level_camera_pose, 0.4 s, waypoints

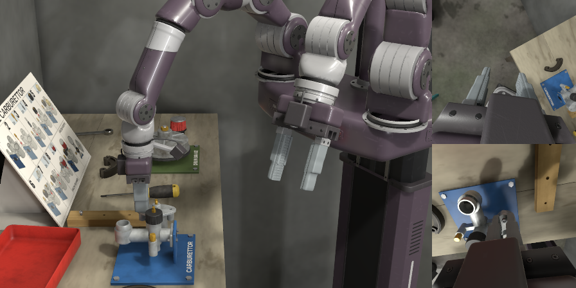R -162 656 1230, 1 100 2, -3 -2 100, 13. L 119 430 894, -26 91 -33, -79 0 61, 49. Base. Camera 1583, 0 39 92, 100 0 0
R460664558501600502497498600013 L530608474474591467421500561049 B500500500

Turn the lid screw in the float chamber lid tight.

R460665558500600501432499573000
